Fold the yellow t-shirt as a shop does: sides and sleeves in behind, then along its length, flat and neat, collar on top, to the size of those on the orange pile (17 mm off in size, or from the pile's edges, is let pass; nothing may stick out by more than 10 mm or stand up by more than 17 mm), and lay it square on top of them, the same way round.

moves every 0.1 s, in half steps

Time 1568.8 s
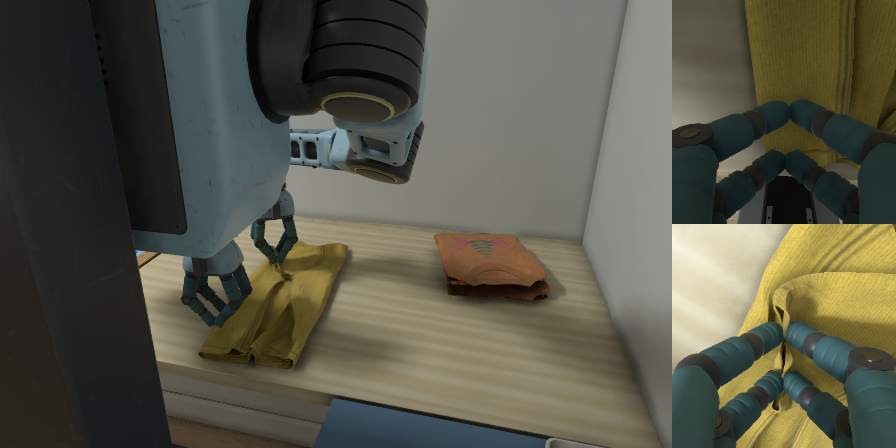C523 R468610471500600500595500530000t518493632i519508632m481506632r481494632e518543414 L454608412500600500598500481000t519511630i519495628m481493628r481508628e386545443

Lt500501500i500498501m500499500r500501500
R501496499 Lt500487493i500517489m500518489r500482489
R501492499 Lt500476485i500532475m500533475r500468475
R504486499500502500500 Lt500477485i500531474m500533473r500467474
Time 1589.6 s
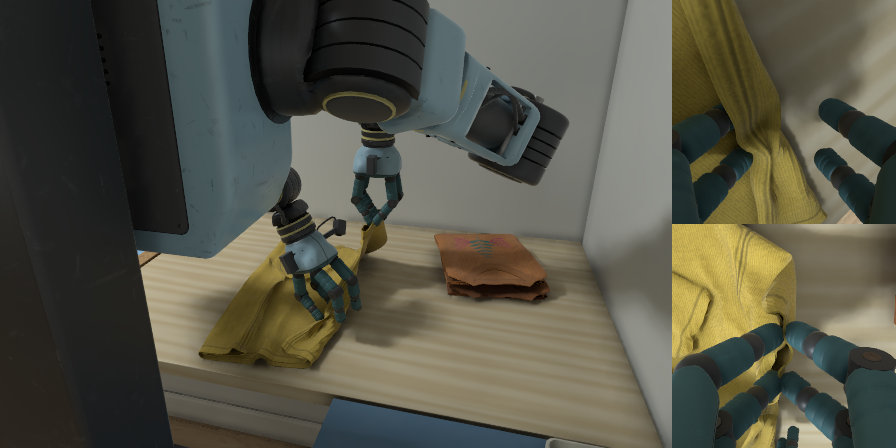C523 R519587462500600500595500470000t518493632i519508632m481504631r481493633e556537395 L500612421542589482560457433042t519529631i519471631m481471631r481529631e402549441

L496494496514504486500
L496494496511504489500
L496496496510502490500
L497496494507502493500
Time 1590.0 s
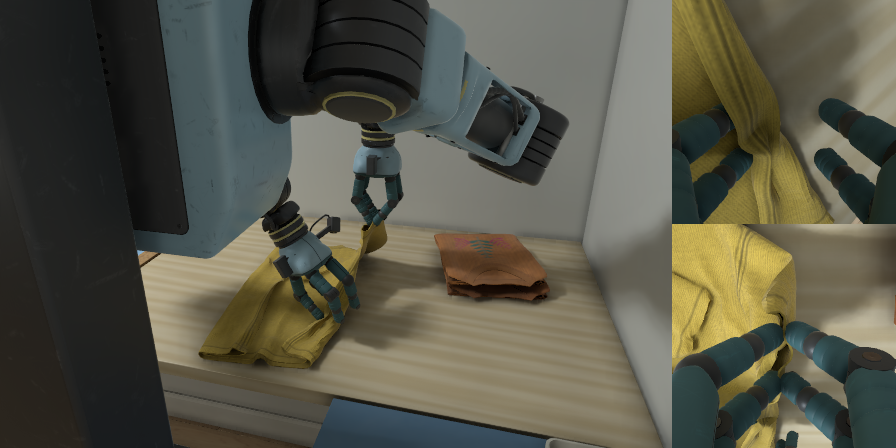C523 R519587462500600500595500470000t518493632i519508632m481504631r481493633e556537396 L500611420549586488556458428042t519529631i519471631m481471631r481529631e399549441

hold
L497498497503500497500
L497500500501500499500
hold
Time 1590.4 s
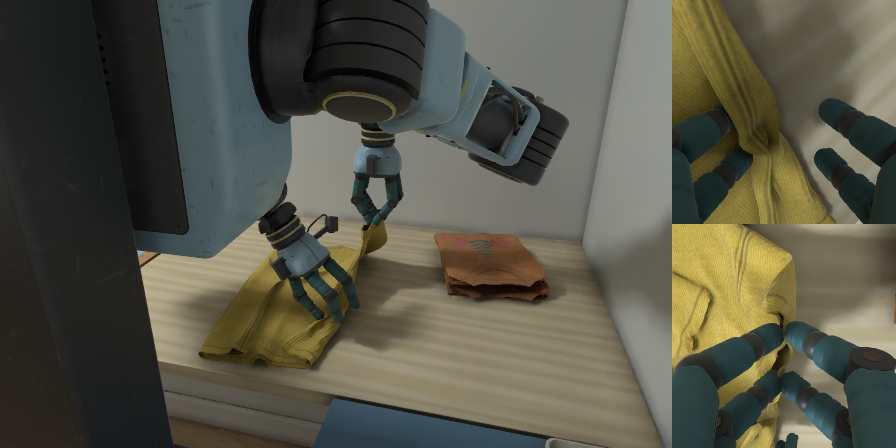C523 R519587462500600500595500470000t518493632i519508632m481504631r481493633e556537396 L499611420551586489555459427042t519529631i519471631m481471631r481529631e398550441

hold
hold
L496498499501504499500
L494498500503508497500
L492498500504512493500
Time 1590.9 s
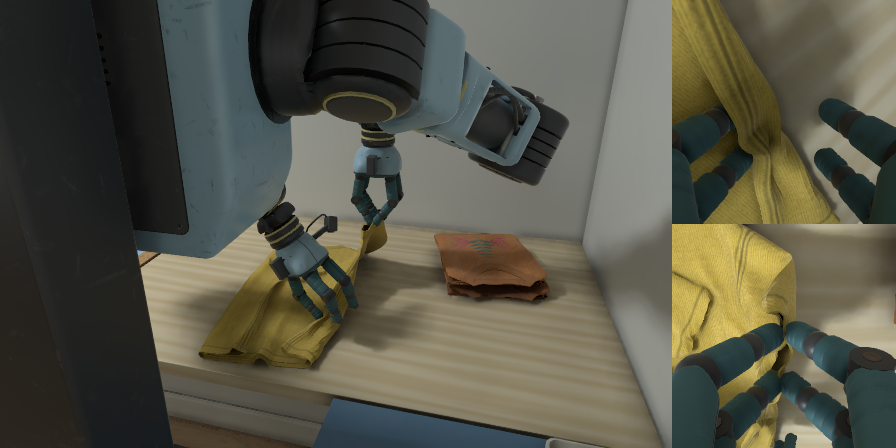C523 R519587462500600500595500470000t518493632i519508632m481504631r481493633e556537396 L499611420551585489553459426042t519529631i519471631m481471631r481529631e397549441

L489498500506516492500
L486498500507522490500
L487498498509526489500
L490498498509526489500
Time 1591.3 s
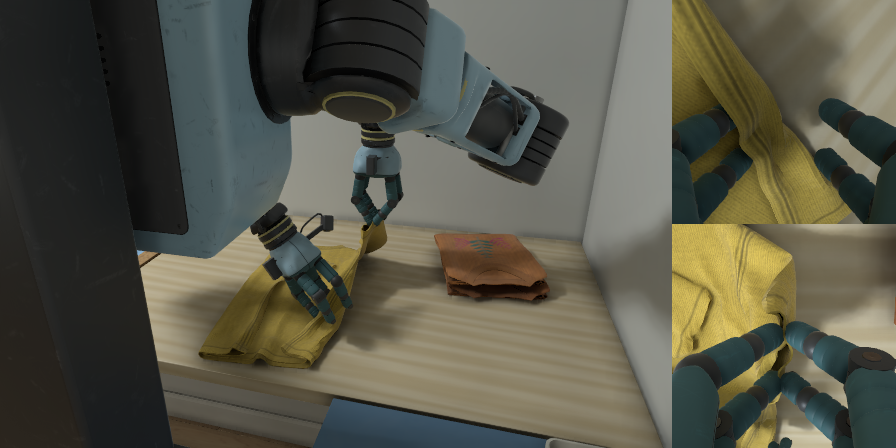C523 R519587462500600500595500470000t518493632i519508632m481504631r481493633e556537396 L497611420554583486541459419042t519529631i519471631m481471631r481529631e394548442

L492498500510526487500
L494498497510518487500
L496498496510510487500
L497498494509502489500
